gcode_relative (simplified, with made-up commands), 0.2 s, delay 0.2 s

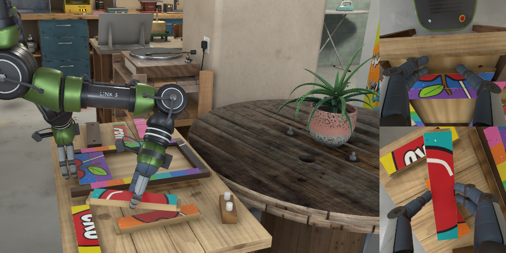R 357 -311 858, -27 19 -94, 38 92 8, 38, tips 0 -26 144, 12 29 147, -12 28 146. L 235 -24 812, 10 -2 -100, 15 99 0, 52, tips 0 35 146, 12 -34 147, -12 -34 147. Base. Camera 172 -1131 1356, 34 87 -36, 94 -35 3

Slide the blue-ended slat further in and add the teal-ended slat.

T1 G91 G1 X-24.2 Y45.4 Z-0.5 A3.3 B-1.9 C-12.3 S23.0
T2 G91 G1 X12.2 Y-0.1 Z5.8 A0.0 B0.2 C-0.7 S52.7
